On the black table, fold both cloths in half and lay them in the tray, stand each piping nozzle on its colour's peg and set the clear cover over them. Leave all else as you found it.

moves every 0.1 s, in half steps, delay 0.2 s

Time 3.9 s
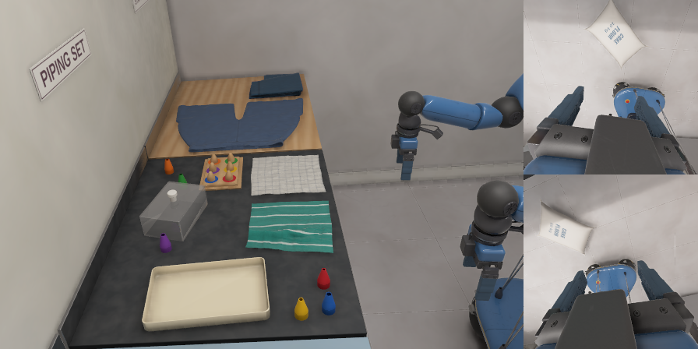C532 R601698557500600500512500599094e679655566 L610698434500600500512500599094e683665455

hold
B501499501
B503496502
R500500500 B506492504
B509488507
B512485509
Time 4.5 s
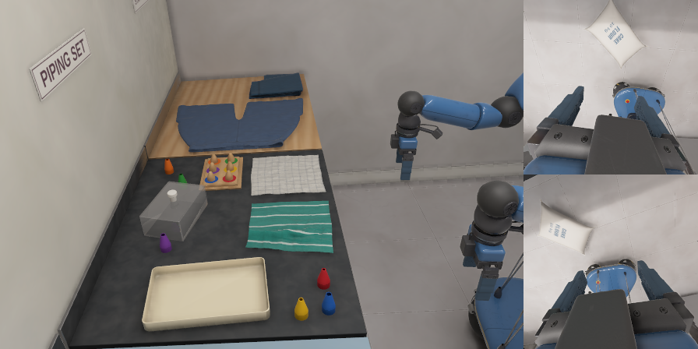C532 R600698557500600500512500599094e678655567 L610698434500600500512500599094e682665456

B515481511
B518478513
B521475515
B523472516
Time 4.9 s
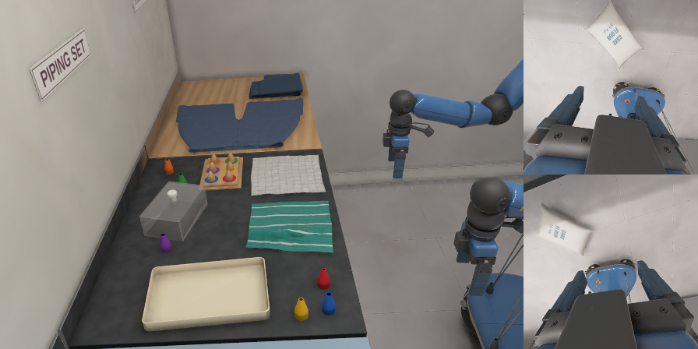C532 R594698561500600500509500600094e672655572 L607698438500600500509500600094e680665461

B525469518
B527466520
L500498502 B530464522
B532462523
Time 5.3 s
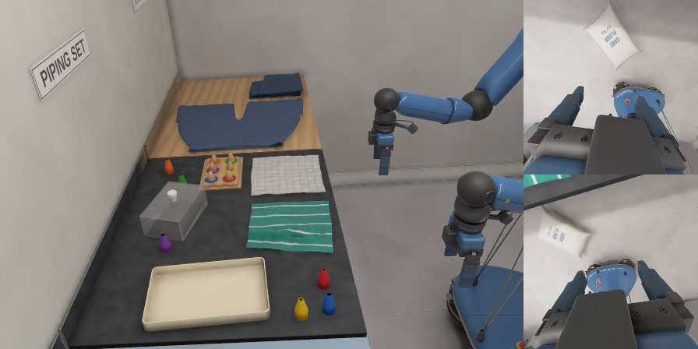C532 R583698567500600500503500600094e661655582 L602698445500600500503500600094e674665471

B533460524
B534458525
B535457525
B536456526
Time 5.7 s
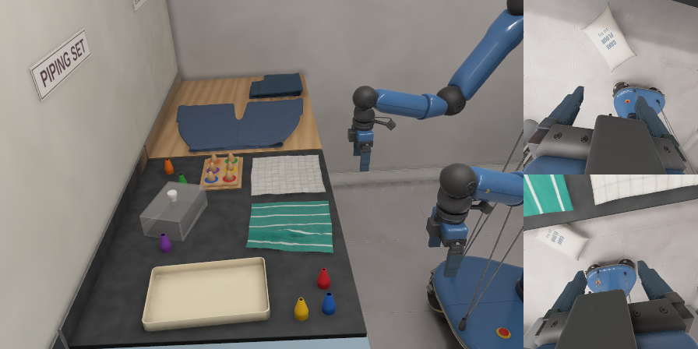C532 R567698573500600500496500600094e645655594 L596698453500600500496500600094e665665484

B537455527
B538455527
B538455527
B537455527
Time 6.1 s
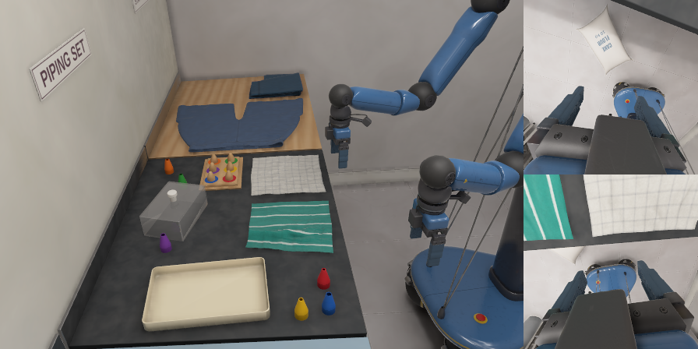C532 R550698580500600500488500599094e625655606 L588698463500600500488500599094e654665499

B536455526
B536456526
B535458526
B534459525
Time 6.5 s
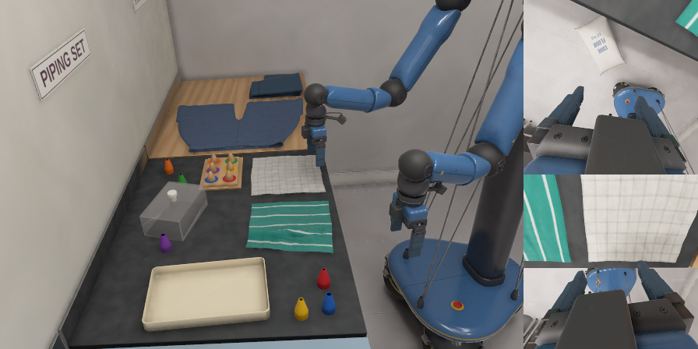C532 R530698585500600500480500598094e604655618 L578698472500600500480500598094e642665513

B533460523
B531462522
B529465521
B527467520
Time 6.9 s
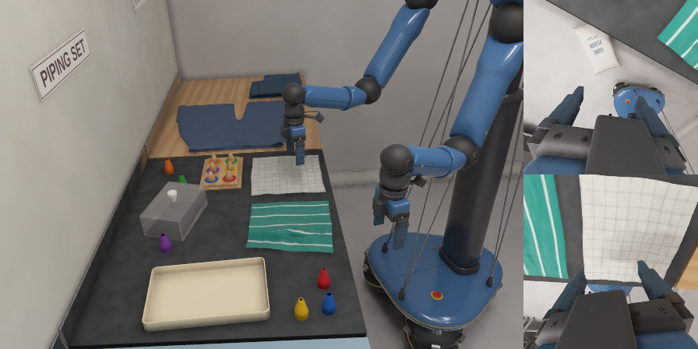C532 R513698588500600500473500596094e583655627 L569698479500600500473500596094e629665525

B525469518
B522472516
B519476514
B517479513
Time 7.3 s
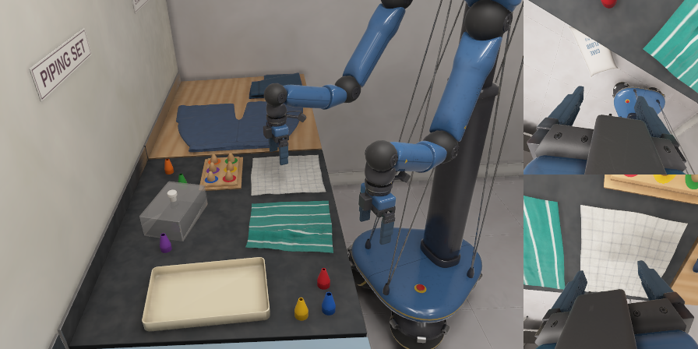C532 R499698590500600500467500594094e566655632 L561698484500600500467500594094e618665534

B514482511
B511486508
B508490506
B506493504
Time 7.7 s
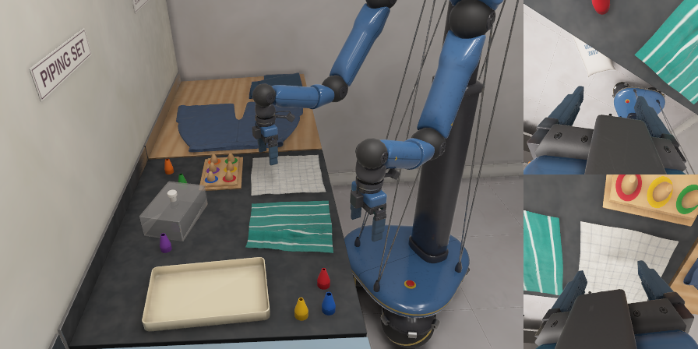C532 R491698591500600500464500593094e555655636 L557698487500600500464500593094e611665540

hold
hold
hold
hold
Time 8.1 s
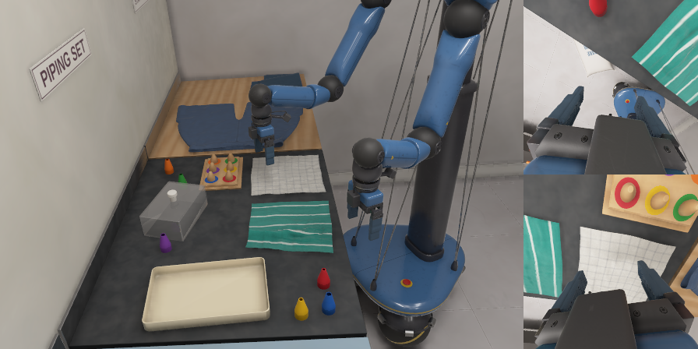C532 R488698591500600500463500593094e552655637 L555698487500600500463500593094e609665541

hold
hold
E500501
E500514
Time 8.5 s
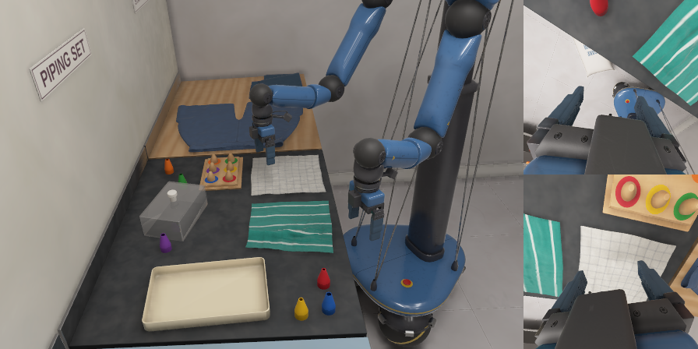C532 R489698591500600500463500593094e552655637 L556698487500600500463500593094e609665541

E501539
E502565
E502575
E501564
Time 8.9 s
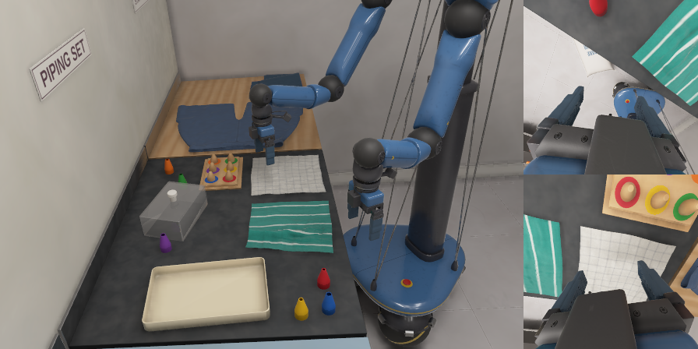C532 R488698591500600500463500593094e552655637 L556698487500600500463500593094e609665541

hold
hold
hold
hold
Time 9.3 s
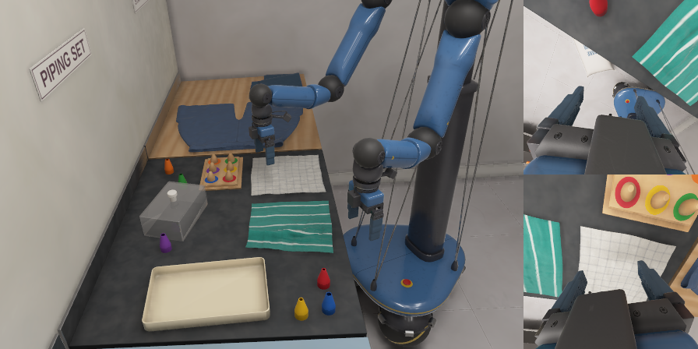C532 R488698591500600500463500593094e552655637 L555698487500600500463500593094e609665541

hold
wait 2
R504502509500514500460 L491502518496510503460
R509504518500526500460 L482504536496522504460
R511506526500532500460 L476504548496530503460
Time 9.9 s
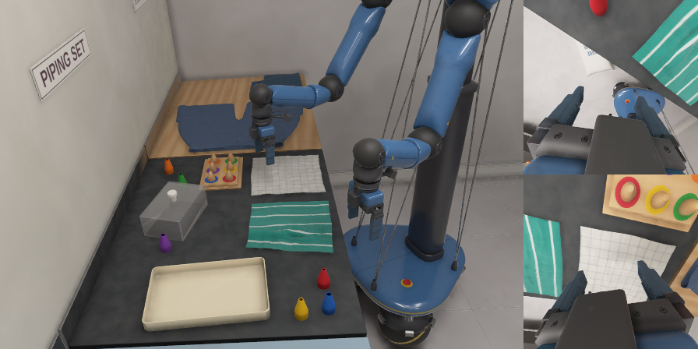C532 R488698591500600500463500593094e552655637 L555698487500600500463500593094e609665541

R513506527500536500500 L470504554497534501460
R513508527500538500500 L469506556499536502460
R512506526500538500460 L470508554500536500473
R512506526500538500465 L470508554500536500500
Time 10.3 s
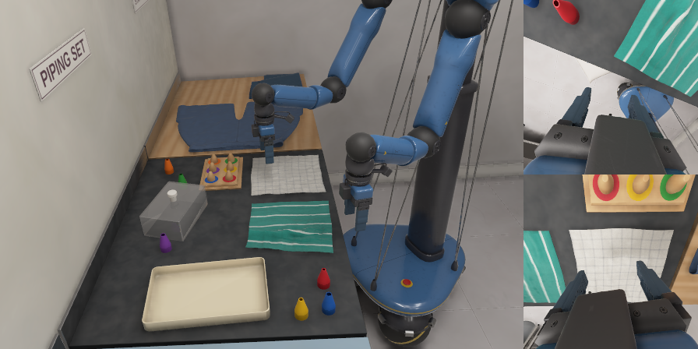C532 R491699596500600500485500599083e555658640 L550699497498600497483502599062e610667547

R512506524500538500500 L469506556500536500500
R513508527500538500500 L469506556501536498500
R512506526500536500500 L469506556501536498500
R511508526501536498500 L469506556501536498500
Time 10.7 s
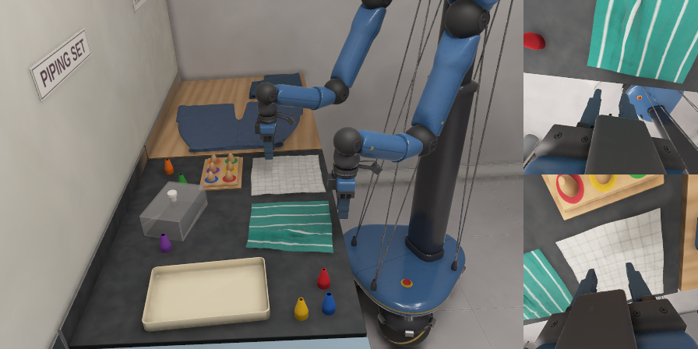C532 R493701601500600500515500599054e558662644 L543701509497600498511503599035e609668551

R512506526500538500500 L469506556501536498500
R513508527500538500500 L470506554501536498500
R514506525500538500500 L470506554501536498500
R514506525500536500500 L469506556501536498500
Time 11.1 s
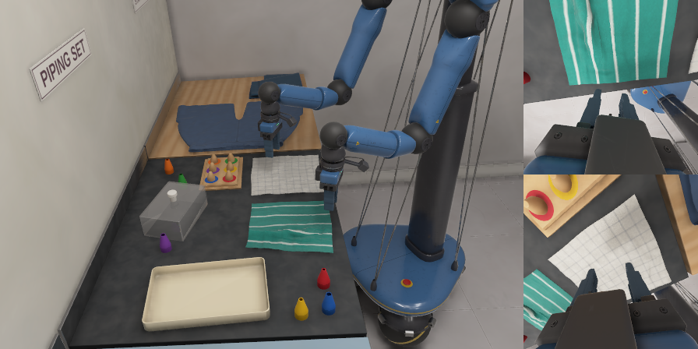C532 R496703607500600500542500591046e562664648 L536702522498600499538502593035e607667555

R512506526500536500500 L469506556501536498500
R512508526500538500500 L469506556503536499500
R512508526500538500500 L470506554503536499500
R512506526500536500500 L470506554500536500500
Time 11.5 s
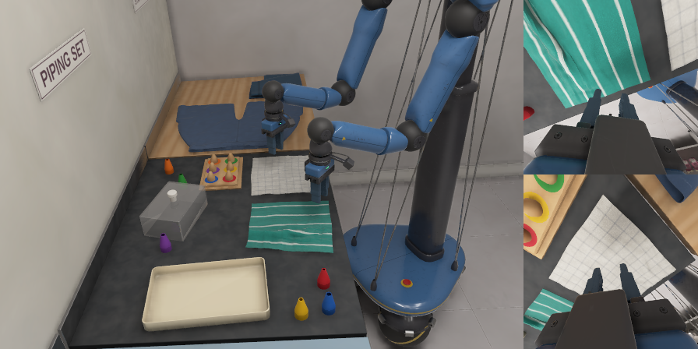C532 R499704613500600500566500575034e566667651 L530704534500600499562501579035e603667558

R512506526500536500500 L468504555500536500500
R513508527501538498500 L469506556500536500500
R512506526500538500500 L469506556500536500500
R512506524500538500500 L470506554502536501500
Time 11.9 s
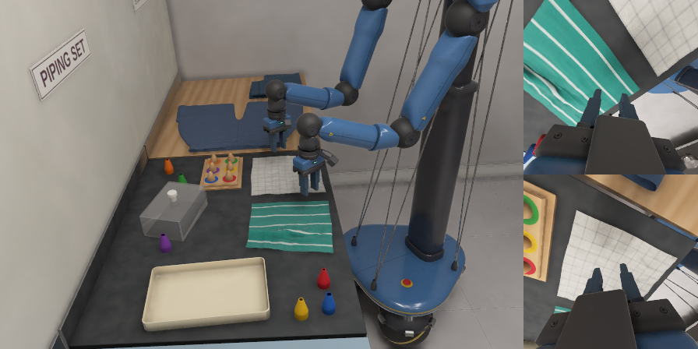C532 R501706618500600500585500553034e569668655 L523705546500600500581500558035e599665561

R514506525500538500500 L470506554502536501500
R513506527500536500500 L469506556500536500500
R512508526500536500500 L469504556500536500500
R511506523500534500500 L470506554500534500500
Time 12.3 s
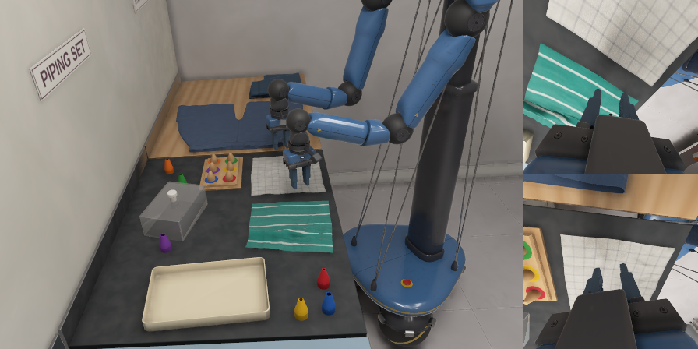C532 R504707624500600500597500526034e573670658 L516707558500600500594500534035e594663565

R510506521502528501500 L470506554502534501500
R505502512502516501500 L474504547502530501500
L479504537499524502500
L489502521499514502500
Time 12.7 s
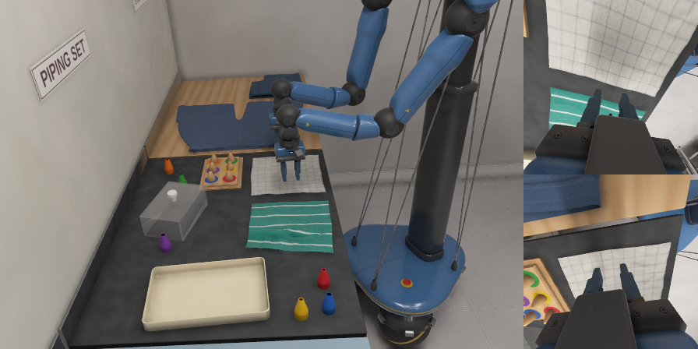C532 R506709629500600500600500501034e577671660 L509708571501600500600499507035e588660569

hold
R501500498
hold
hold
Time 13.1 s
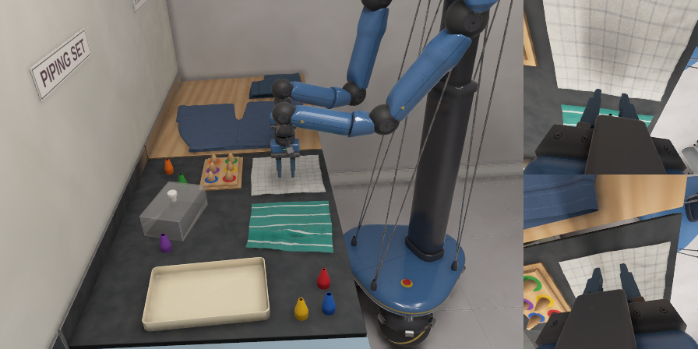C532 R507709630500600500600500498034e577671661 L506709576500600499600500495035e586658572

hold
R501520498 L503520499501498498500
R503542495499500497500 L504542500
R503550495 L504548500500496500500
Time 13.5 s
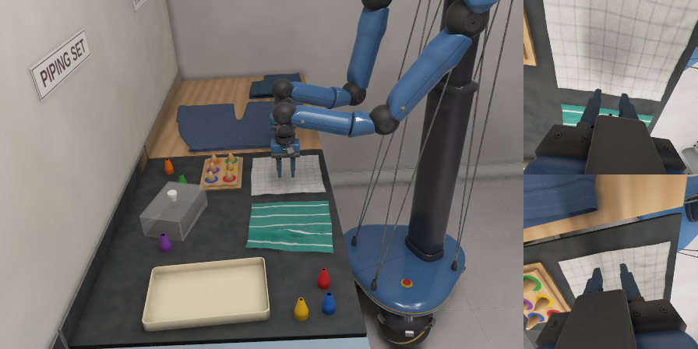C532 R506709629499600500600501499034e577671661 L506709576500600500600500496035e586658571

R503544495 L504544500
R502536496 L504536500502498501500
R501526498 L502526501
L500514500
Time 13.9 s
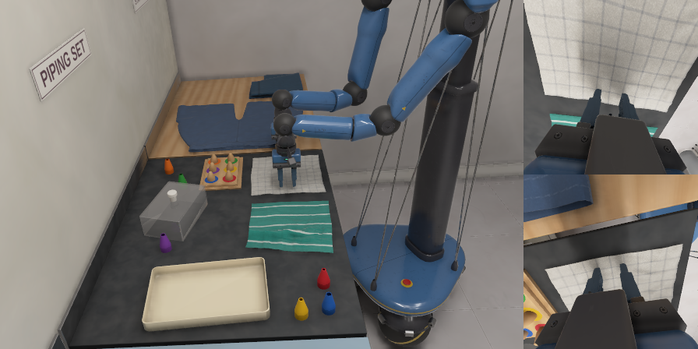C532 R507720628501600500600499499034e579671661 L507720576501600500600499498035e587659571

R502502501
hold
R500500500
hold
R500502500 L502502501
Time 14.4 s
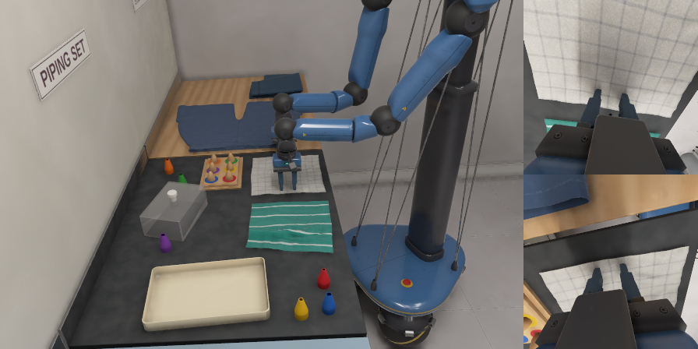C532 R507722628501600500600499499034e579672661 L507722576500600501600500498035e587659571

R500504500 L502504501
R500506500 L500504500
R500506500 L500504500
R502504501 L500504500
R502504501 L500506500
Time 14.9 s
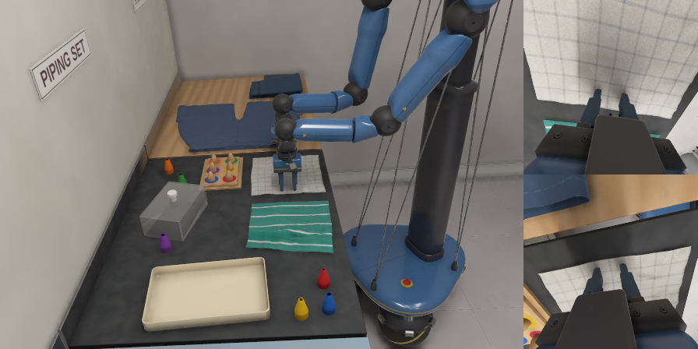C532 R507723628501600500600499499034e579672661 L508723576500600501600500498035e587659571

R500506500 L500506500500500500497
L500508500500500500490
L500506500500500500490
R500506500500500500492
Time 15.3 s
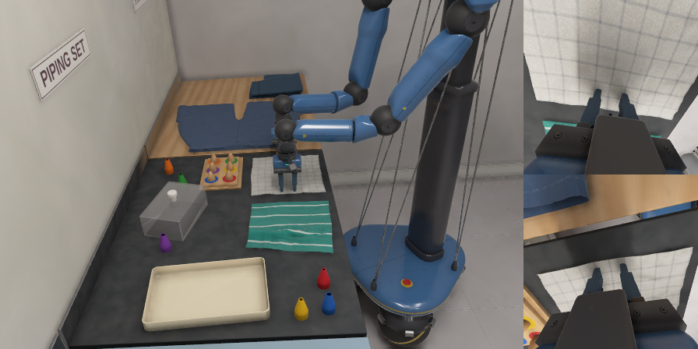C532 R507724628500600500600500499034e579672661 L508724576500600501600500498035e587659571

L500508500
L500508500500500500492
L500506500
R500508500499500497492 L500506500501500498500
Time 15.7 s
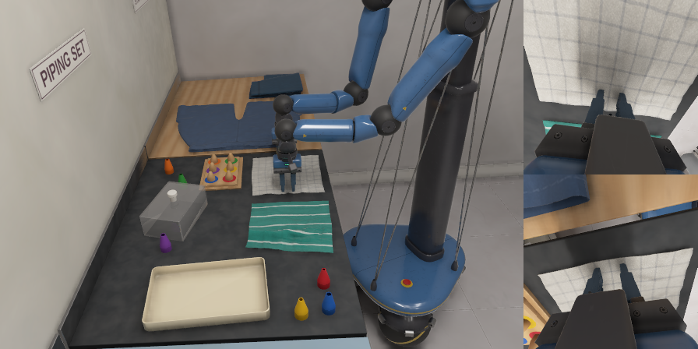C532 R507724628500600500600500499034e579672661 L507724576500600500600500498025e587659571

hold
R502506501500500500492 L500508500500500500492
hold
R502506501501500498495 L503508499501500498496
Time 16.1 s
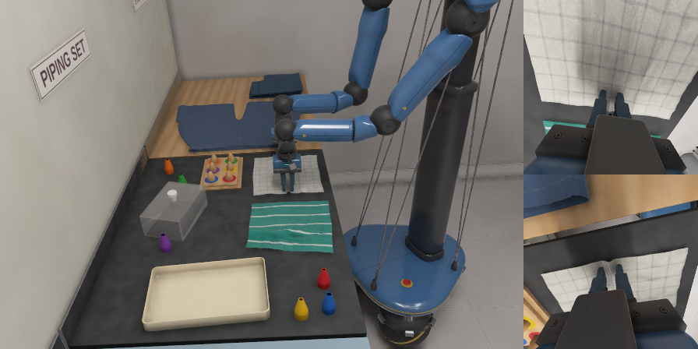C532 R507724628501600500600499499020e579672661 L507724576500600500600500498018e587659571

L503506499
R500508500498500499497 L503508499499500497497
hold
L503508499500500500500
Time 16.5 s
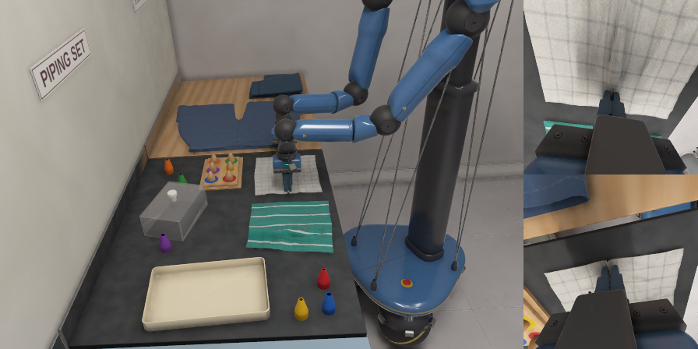C532 R507724628500600500600500499006e579672661 L507724576500600501600500498004e587659571

hold
R500508500501500498497
hold
hold
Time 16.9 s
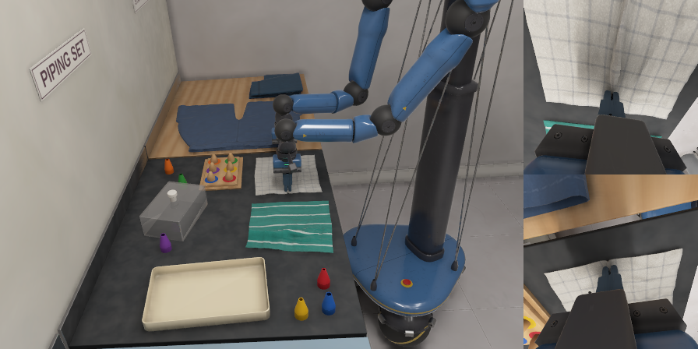C532 R507724628500600500600500499003e579672661 L507724576499600501600501498002e587659571

R500488500496500507500 L503488499498500504500
R500466500493500514500 L502468501499498511500
R500440500491498522500 L499440502501498516500
R500420500488498528500 L502420501501498521500
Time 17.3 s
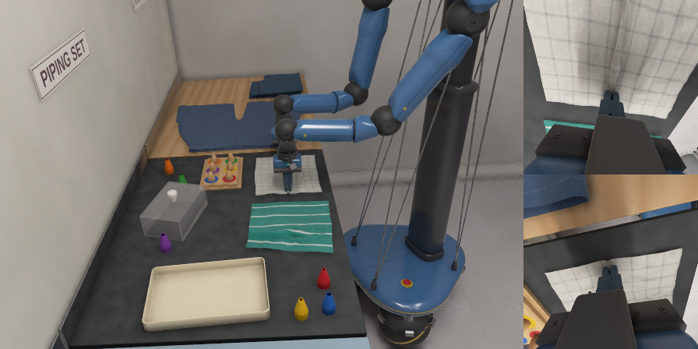C532 R507723628498600499600502499003e581672662 L508723576498600500600502498002e588660571

R501412498489498526500 L502412501501498521500
R501410498489500521500 L499412502501500516500
R498412499491500518500 L497412501500500513500
R496412498493500514500 L496412500501500512500
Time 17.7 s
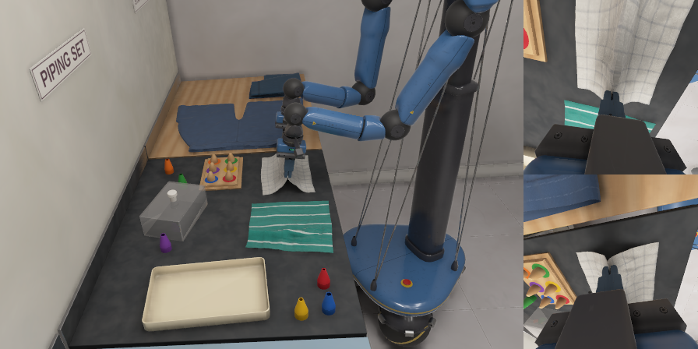C532 R507707628480598491598520499003e588673665 L508707576484599501599516500002e595664571

R498412499495500513500 L497414501502500510500
R500416500495500513500 L499416502502500510500
R500434500495500511500 L500432500500500509500
R500454500496500507500 L500454500499500506500
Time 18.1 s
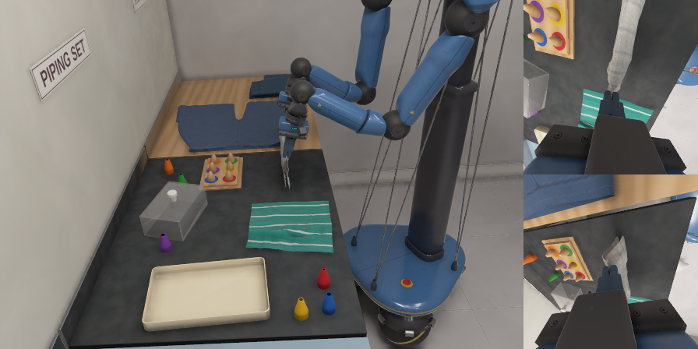C532 R507687628468594485595532498003e588673665 L507687576475597501597525500002e595663571

R498476499 L500478500
hold
L498500499
hold
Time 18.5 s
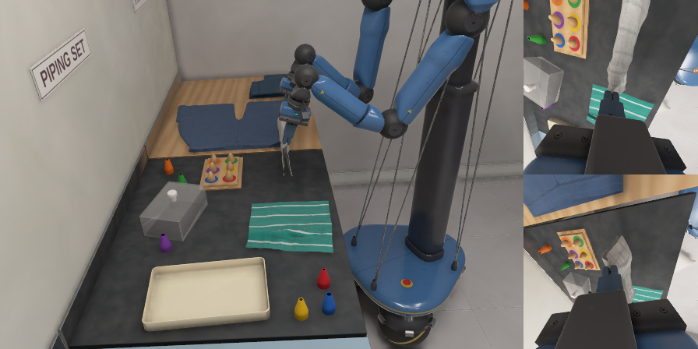C532 R507676628463591483593537497003e585673664 L507677577470595501595530500002e592662571

hold
hold
B501500502
B505501508
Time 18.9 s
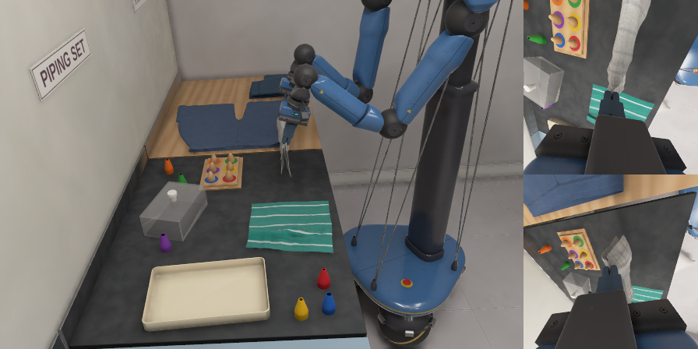C532 R507677628463591483593537497003e585673664 L507677576470596501596530500002e592662571

L500500500 B510501517
B515501526
B520501535
B525502542
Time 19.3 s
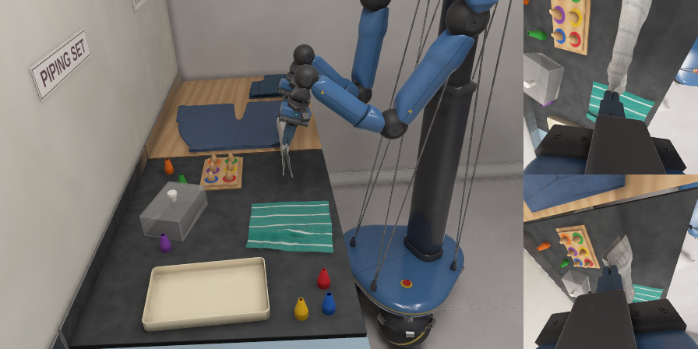C532 R505676624464591482593537499003e582673661 L507676573470595500595530502002e592662569

B528503548
B531503553
B533504558
B535504561
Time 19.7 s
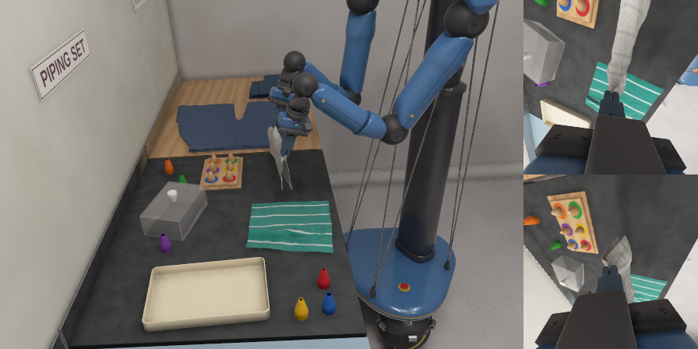C532 R497677603466591478592537511003e569673650 L505677552471595497594530514002e590662560

B536504563
B537504563
B536504562
B534504560
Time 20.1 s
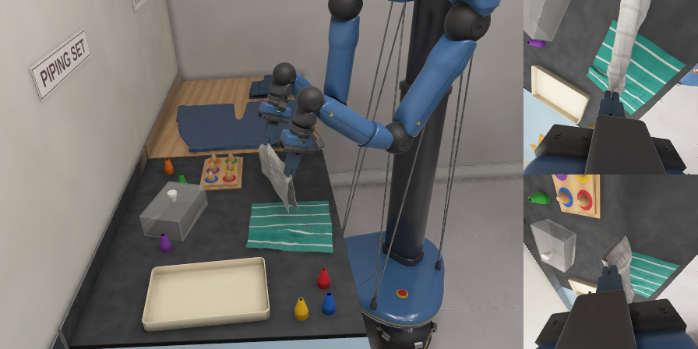C532 R490677570471591472589537527003e552673630 L507677522472595491590530531002e590662545

B532503557
B530503552
B526503546
B522502539
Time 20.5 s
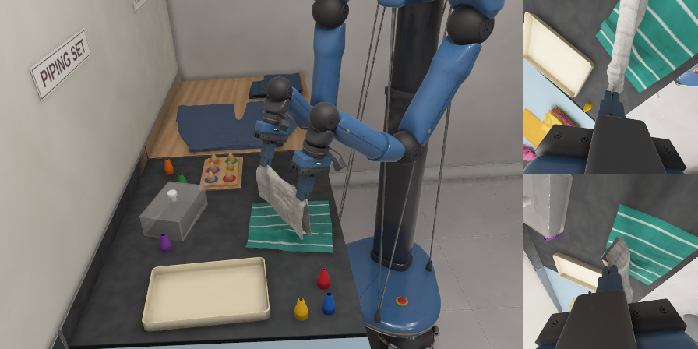C532 R490677536477592467582537544003e540673607 L515677492474596486583530548002e592662530

B518501532
B514501523
B508501514
R502498504
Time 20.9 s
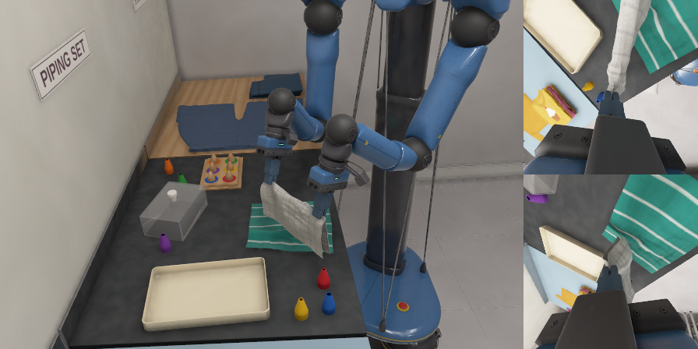C532 R493677514481592465576537553003e534673590 L524677473475596483576530557002e595662521

hold
hold
hold
hold
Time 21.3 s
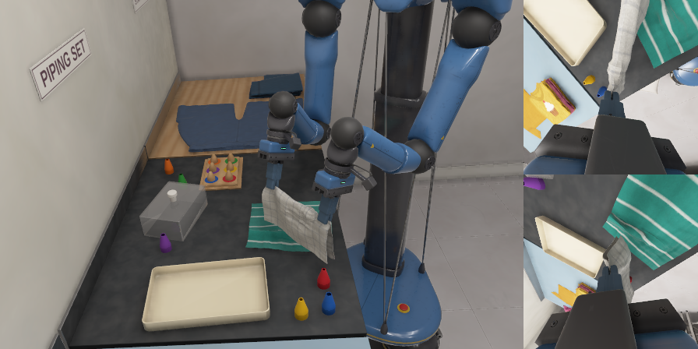C532 R494677510482591464575537555003e533673587 L526677470476595483575530559002e596662519

hold
hold
hold
hold
